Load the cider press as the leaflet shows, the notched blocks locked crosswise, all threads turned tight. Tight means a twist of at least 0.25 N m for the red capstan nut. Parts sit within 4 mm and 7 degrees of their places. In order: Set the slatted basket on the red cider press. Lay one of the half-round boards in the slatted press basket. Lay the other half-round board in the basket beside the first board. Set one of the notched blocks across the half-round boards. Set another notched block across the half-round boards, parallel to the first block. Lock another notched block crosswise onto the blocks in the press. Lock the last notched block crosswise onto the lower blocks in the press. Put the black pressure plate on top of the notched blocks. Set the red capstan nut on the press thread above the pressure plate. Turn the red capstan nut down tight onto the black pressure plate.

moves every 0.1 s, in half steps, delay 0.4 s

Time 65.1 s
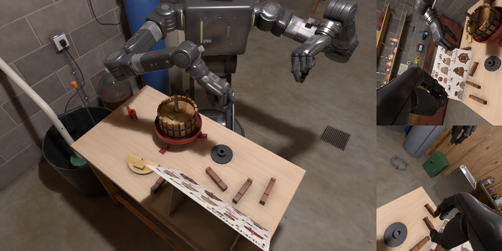C551 R522663401507598481593487464029t515525624i524570625m507570625r490541565l479539559e431645443 L591636406503587450595513528000t515457623i524450625m506449625r490459560l479460554e654650469

R395556475502554490500
R397558473504554488500
R397562473506556488500
R399564474508554488500e475510545
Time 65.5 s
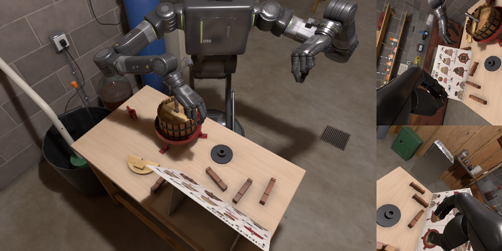C551 R500674396506597477571479433034t515522624i524571625m507571626r490541566l479539560e414652458 L591636406503587450595513528000t515457623i524450625m506449625r490459560l479460554e654651469

R401566476512554488500
R403568476516552486500
R403572474518554486500
R403574474518554484500
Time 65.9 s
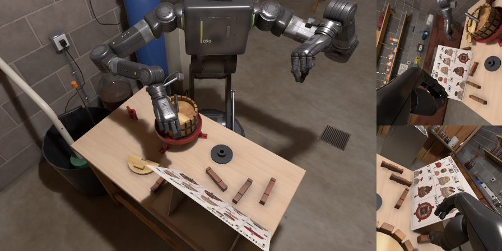C551 R479686390506597478539477411034t515522624i524571625m507571626r490541566l479539560e406657470 L591636406503587450595513528000t515457623i524450625m506449625r490459560l479460554e654651469

R407576474520552484500
R415568478518546486500
R426560480516542488500
R444542487512532490500
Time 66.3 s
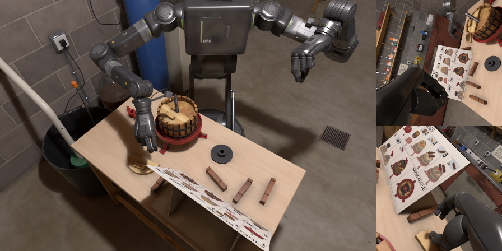C551 R459701385509599486501486401034t515522624i524571625m507571626r490541566l479539560e403660476 L591636406503587450595513528000t515457623i524450625m506449625r490459560l479460554e654650469

R464528493508520494500
R484510498504510498500
R496502500
hold
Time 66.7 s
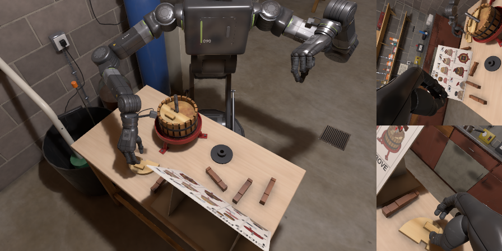C551 R443715381516599495469500405034t515522624i524571625m507571626r490541566l479539560e404663477 L591636406503587450595513528000t515457623i524450625m506449625r490459560l479460554e654650469

hold
hold
hold
hold
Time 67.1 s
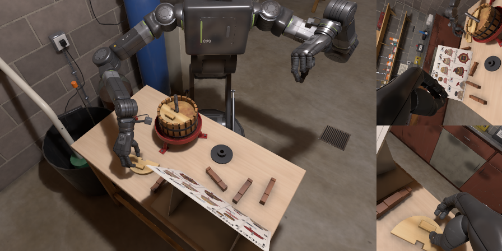C551 R439717380517598497463504407034t515522624i524571625m507571626r490541566l479539560e405665476 L591636406503587450595513528000t515457623i524450625m506449625r490459560l479460554e654650469

R502498500
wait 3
R498512502t500501500i500498500m500499500
R498526502t500504499i500499500m500498499r500500499l500500499
R500538504t500501500i500499500m500499500l501500500e502508502
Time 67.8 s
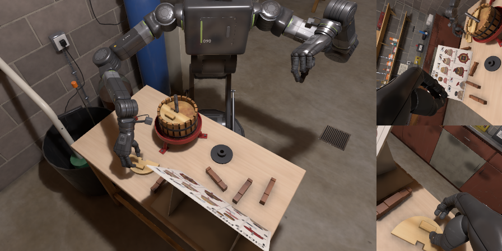C551 R440717380517598497463504407034t515522624i524571625m507571626r490541566l479539560e406665476 L591636406503587450595513528000t515457623i524450625m506449625r490459560l479460554e654650469

R500540504498498500500t500503500i500499500m500498500
R498536502t501509498i499496499m499495498r500500498l500500498
R500530502t500503500i500496500m500495500r500499500l500499500
R502516502t500502501m500496501
Rt500500501i501498501m500497501r500500501l500500501
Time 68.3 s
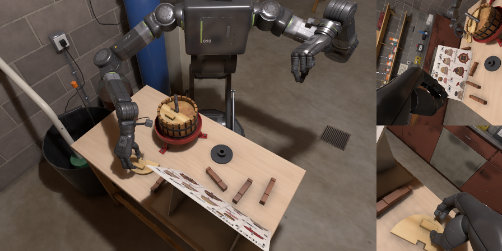C551 R440722380517598497463504407030t515525624i524570625m507570625r490541566l479539559e406666476 L591636406503587450595513528000t515457623i524450625m506449625r490459560l479460554e654650469

Rt500502500i500496500m500496500
R500500502t500504500i500495500m500495500
Ri500495500m500495500
Rt500499500i500495500m500501500
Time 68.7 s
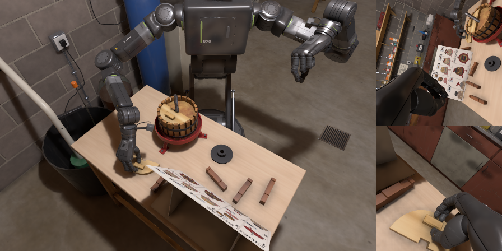C551 R439728380517598496464503407022t515529624i523566625m506565625r490540565l479538559e407668476 L591636406503587450595513528000t515457623i524450625m506449625r490459560l479460554e654651469

Ri500495500
Rt500507498i499498499m500497499
Rt501516496i499495498m500492498r500500498l500500498
Rt502524492i498492496m499489496r500500497l501500497
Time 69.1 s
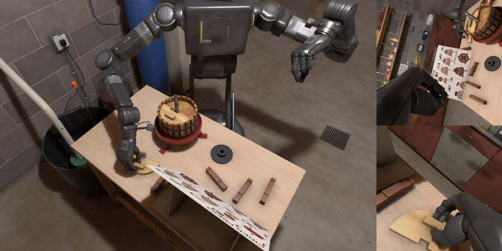C551 R439728380517598496464503407016t515530625i524562625m506561625r490540566l479539559e407668476 L591636406503587450595513528000t515457623i524450625m506449625r490459560l479460554e654651469

Rt502524492i498490497r500500497
R500488500m499490496r500500497l501501497
R500472500i499490497r500500497
R500444500i499489496r500500497l500500498
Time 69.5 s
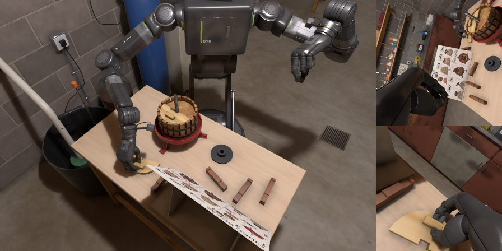C551 R439728380517598496464503407014t515531624i524560625m507560625r490540565l478539559e407668476 L591636406503587450595513528000t515457623i524450625m506449625r490459560l479460554e654651469

R500420502m500489495r500500497l500500498
R500404502
R500398504500498500500r500501497l500501498
R502400510500492500500
